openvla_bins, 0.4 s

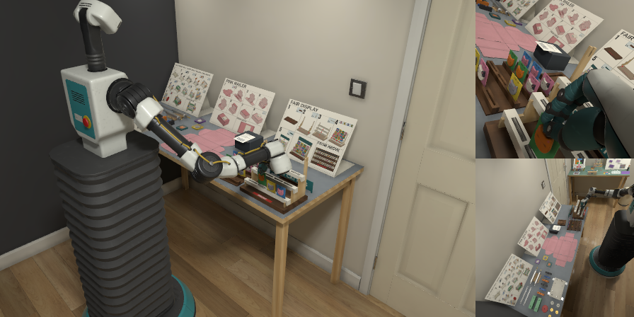R 104 56 1749, -26 60 75, 1 -78 63, 0, tips 16 43 124, 24 52 125, 7 51 125, -10 43 56, -22 42 51. Base. Camera 1798, 0 -88 -47

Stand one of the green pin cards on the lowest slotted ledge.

129 133 128 127 130 131 0 128 128 128 128 128 128 128 128 128 128 128 128 128 128 128 128 128 128
